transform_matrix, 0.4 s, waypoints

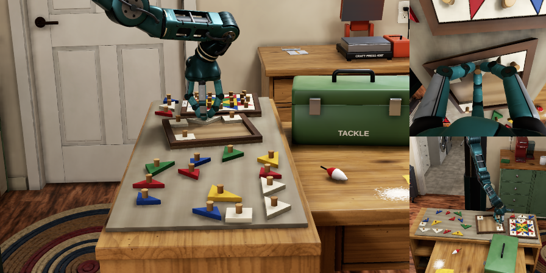R 478 258 942, 0 0 -100, 83 -55 0, 12, tips 0 -15 152, 12 7 152, -12 7 152. Base. Camera 524 -1511 1407, -3 96 -29, 100 2 -3
matrix: 0.554 0.832 0.003 0.478 0.832 -0.554 -0.002 0.258 0.001 0.004 -1.000 0.942; gripper: 0.012; thumb: 0.000 -0.015 0.152; index: 0.012 0.007 0.152; middle: -0.012 0.007 0.152
base: 0.000 0.000 0.000

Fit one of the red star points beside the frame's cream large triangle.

matrix: 0.554 0.832 0.003 0.477 0.832 -0.554 -0.002 0.259 0.001 0.004 -1.000 0.962; gripper: 0.020; thumb: 0.000 -0.019 0.152; index: 0.015 0.009 0.152; middle: -0.015 0.009 0.152
